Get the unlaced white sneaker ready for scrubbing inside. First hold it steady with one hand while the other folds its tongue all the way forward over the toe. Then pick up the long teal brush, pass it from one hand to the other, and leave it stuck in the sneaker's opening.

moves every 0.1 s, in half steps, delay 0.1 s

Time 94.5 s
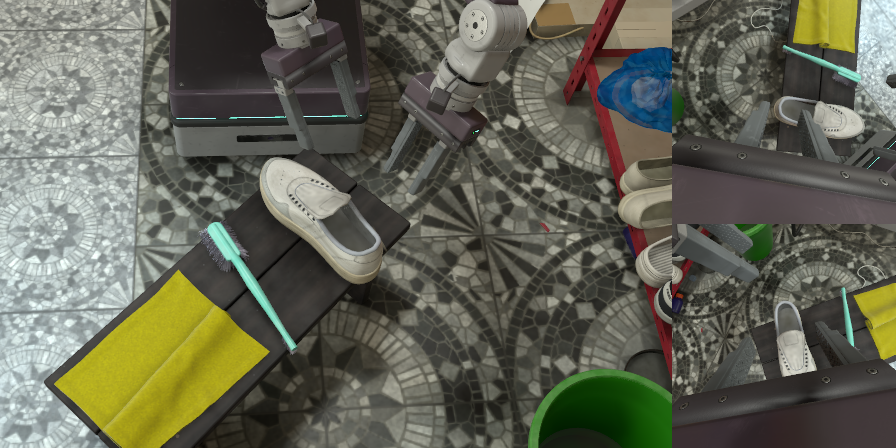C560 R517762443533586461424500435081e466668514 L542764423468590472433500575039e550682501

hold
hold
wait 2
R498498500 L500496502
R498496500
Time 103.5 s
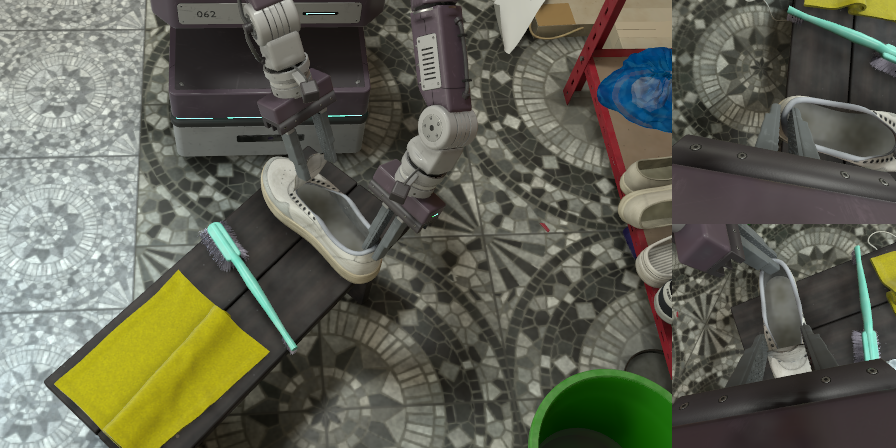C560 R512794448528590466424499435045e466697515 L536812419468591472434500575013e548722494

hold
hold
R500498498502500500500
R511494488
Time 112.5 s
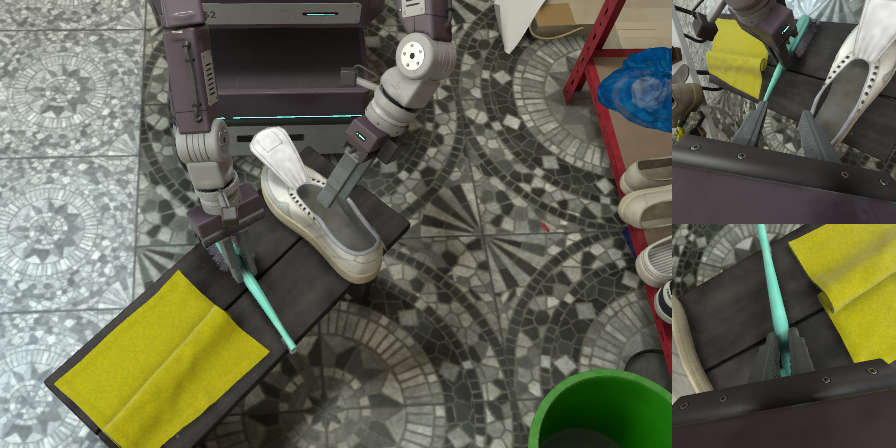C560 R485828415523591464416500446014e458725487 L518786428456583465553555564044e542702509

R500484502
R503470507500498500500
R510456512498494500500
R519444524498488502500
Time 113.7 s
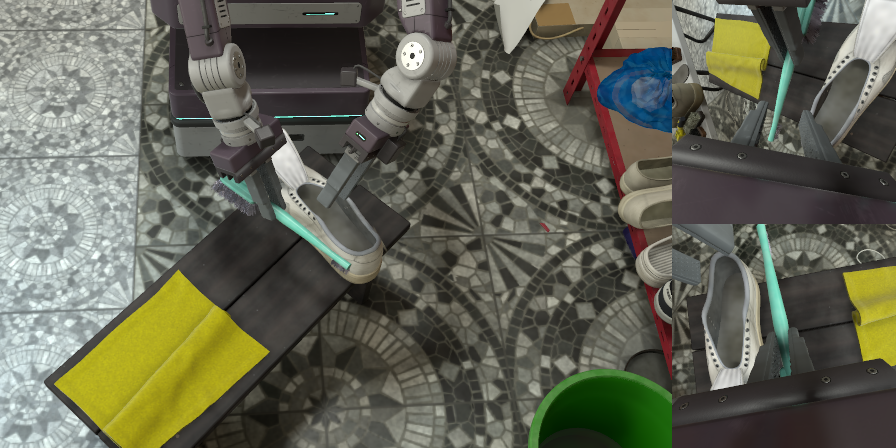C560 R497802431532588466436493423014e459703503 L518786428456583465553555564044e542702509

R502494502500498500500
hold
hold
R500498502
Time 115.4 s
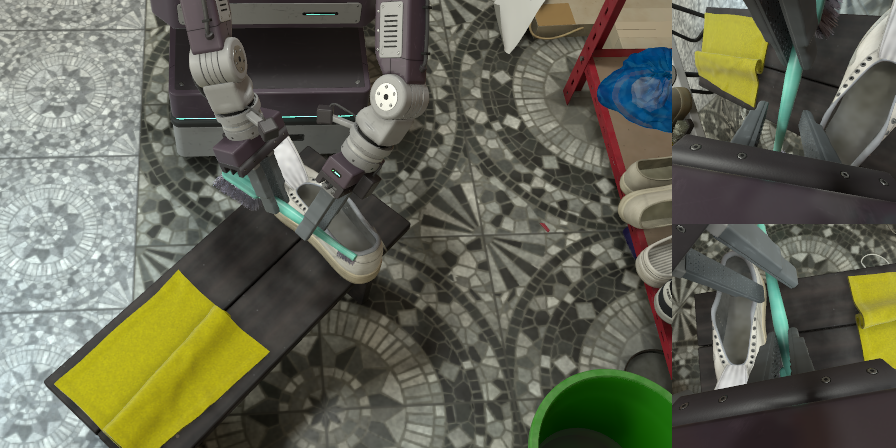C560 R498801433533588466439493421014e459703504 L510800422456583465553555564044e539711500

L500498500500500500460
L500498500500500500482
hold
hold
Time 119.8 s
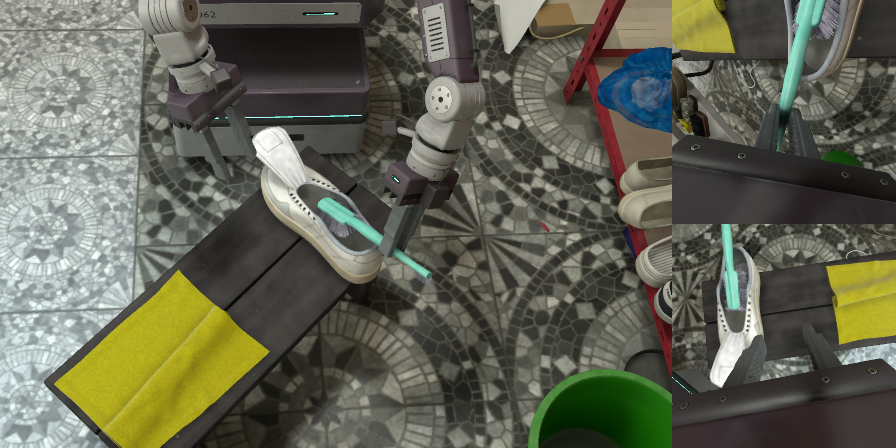C560 R481784441533588466438493421050e449692518 L542800412474585455579546541014e548713499

L494530509505500505500
L494520509
L496512507504500503500
L497506504
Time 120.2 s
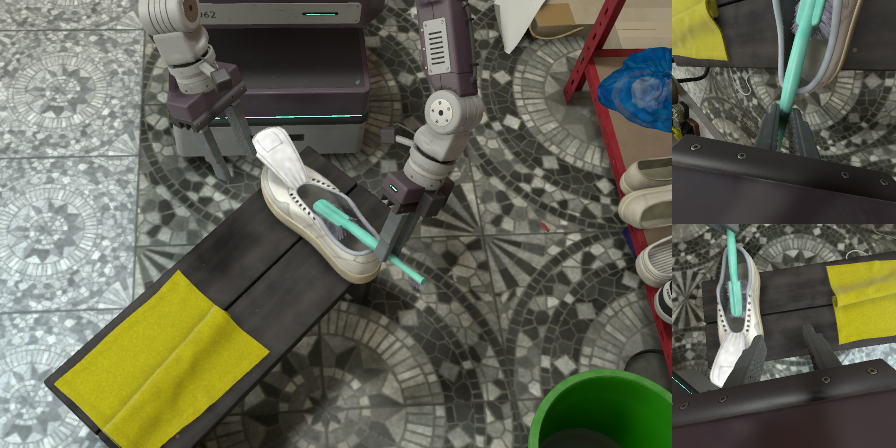C560 R481784441533588466438493421050e449692518 L540806413471586457578547542014e549716497

hold
L500500502
hold
hold
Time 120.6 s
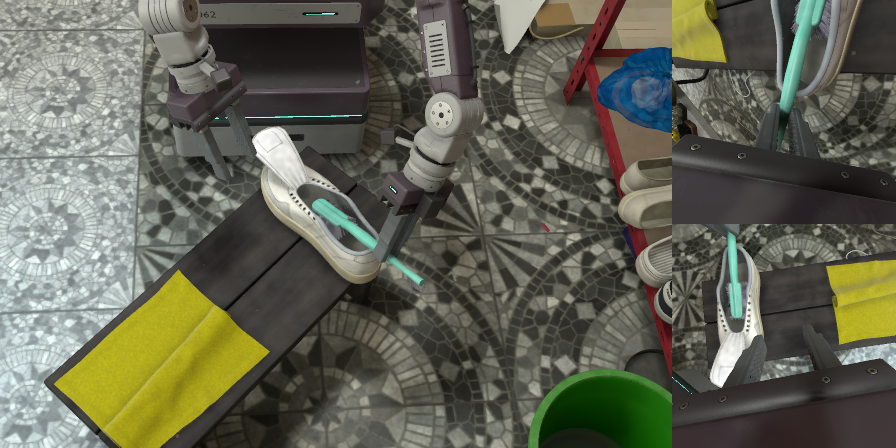C560 R481784441533588466438493421050e449692518 L540806414470586458577547543014e549717497

hold
L500498500498500498514
hold
hold
hold
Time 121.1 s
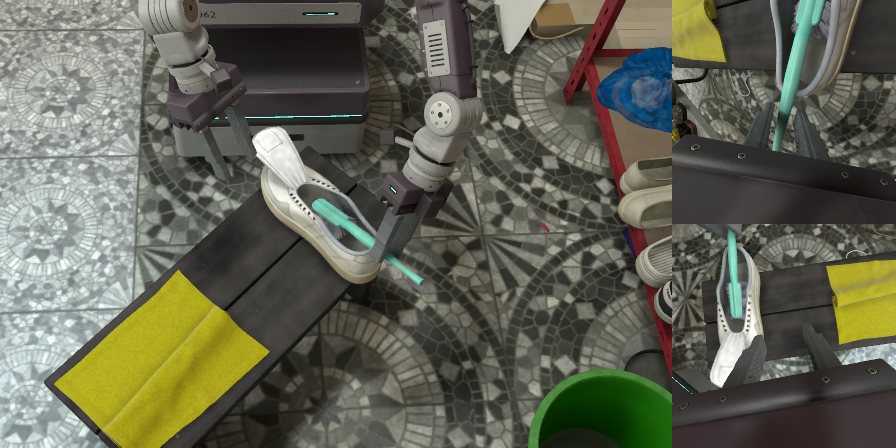C560 R481784441533588466438493421050e449692518 L540806414471586458577547543028e549717497

L500494502
L503488505
L508476512500500500505
L512460521
L514442530502500500523
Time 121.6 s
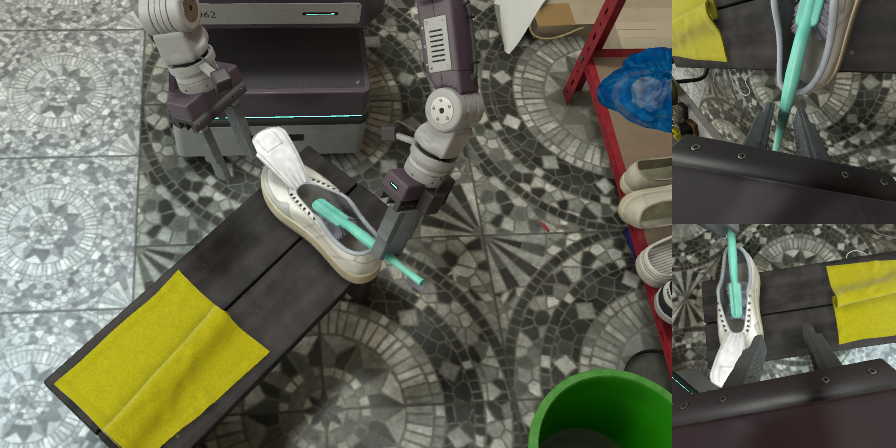C560 R481784441533588466438493421050e449692518 L541805414471586458578547542028e549715498

L517426536
L516418540502500500521
L516420542500502500500
L513434535500502500507
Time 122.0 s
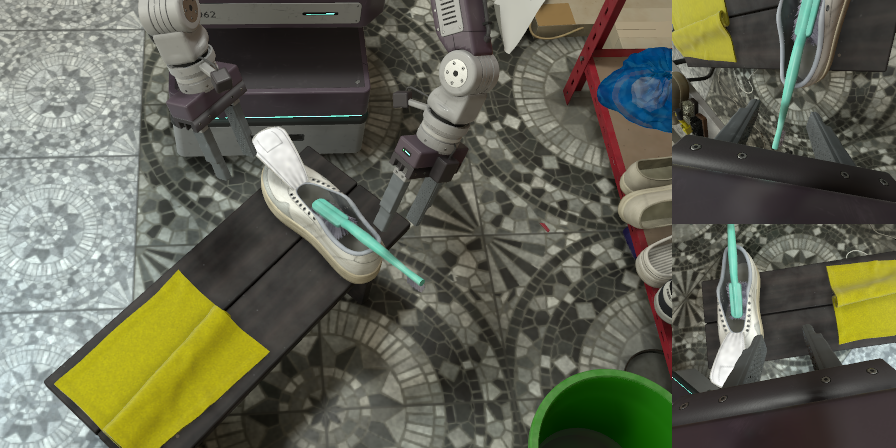C560 R481784441533588466439493421050e449692518 L544790422471586458577547543073e550705507

L507454524
L503474515
L501488506
hold
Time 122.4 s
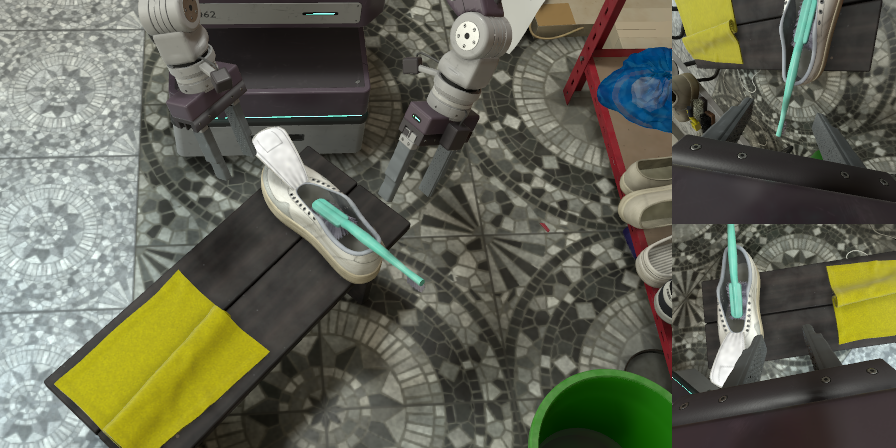C560 R481784441533588466438493421050e449692518 L546780427471586458578547542080e549699513

L500498500
hold
hold
hold
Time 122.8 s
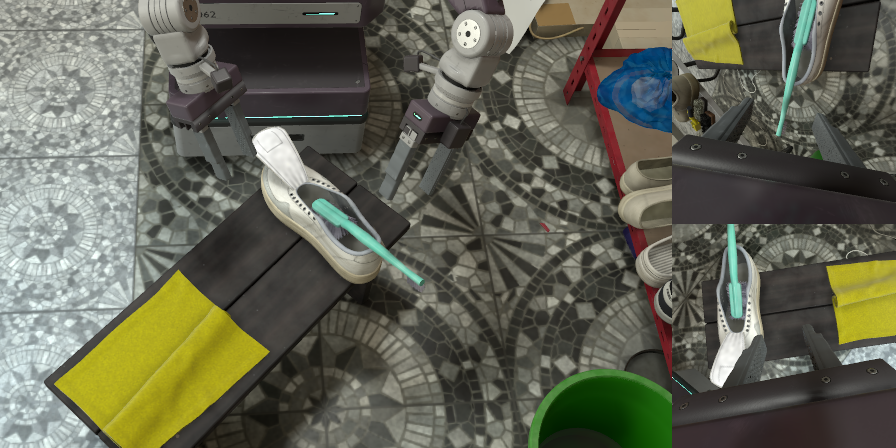C560 R481784441533588466438493421050e449692518 L546779427471586458578547542080e549699513

hold
hold
hold
hold
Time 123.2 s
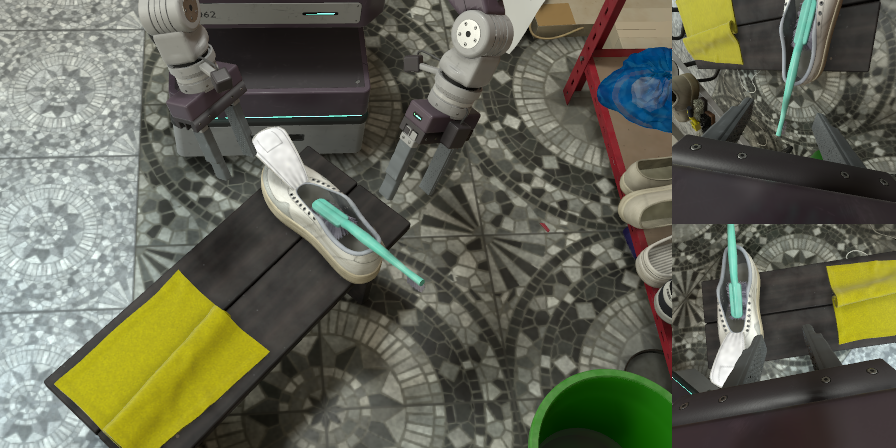C560 R481784441533588466438493421050e449692518 L546779427471586458578547542080e549699513

hold
hold
hold
hold
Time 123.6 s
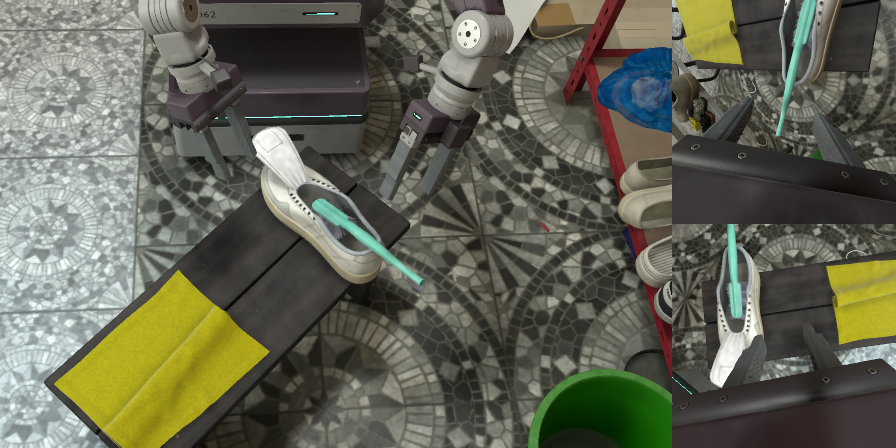C560 R481784441533588466438493421050e449692518 L546779427471586458578547542080e549699513

done
